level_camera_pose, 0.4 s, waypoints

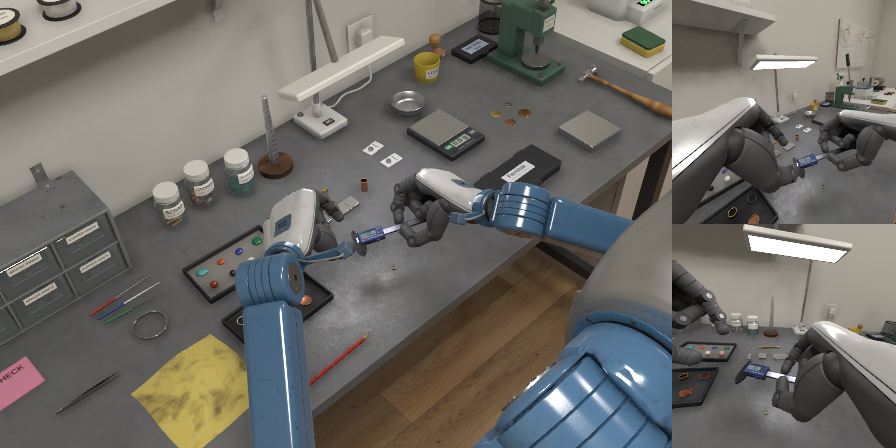R 48 1017 1013, -60 80 7, -29 -30 91, 0, tips 25 51 155, 26 78 157, 9 64 89, -14 61 79, -31 60 72. L -59 942 936, 47 75 47, 28 37 -88, 24, tips 21 -34 176, 22 -98 178, 9 -62 106, -14 -57 94, -31 -55 85. Camera 1102, -5 70 71, 100 7 0
R512754503440580507471470591000t500500500i500500500m500500500r500500500l500500500 L485735484547575547528537412024t500500500i500500500m500500500r500500500l500500500

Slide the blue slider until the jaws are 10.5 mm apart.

R512754503439579508471468590000t501511495i502488493m500499500l501500500 L487737486547575547528538412025
